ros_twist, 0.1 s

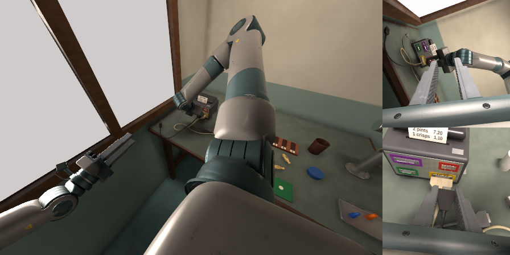R 357 -715 94, -9 -70 -71, -99 12 1, 31. L 476 -274 209, -3 -100 6, -17 6 98, 32. Camera 93 -77 593, 34 -66 -67, -89 -46 0

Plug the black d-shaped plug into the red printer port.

right_twist: {linear: {x: -0.008, y: -0.080, z: 0.010}, angular: {x: -0.04, y: -0.01, z: 0.04}}
right_gripper: {position: 0.000}
left_twist: {linear: {x: 0.000, y: 0.000, z: 0.000}, angular: {x: 0.00, y: 0.00, z: 0.00}}
left_gripper: {position: 0.032}
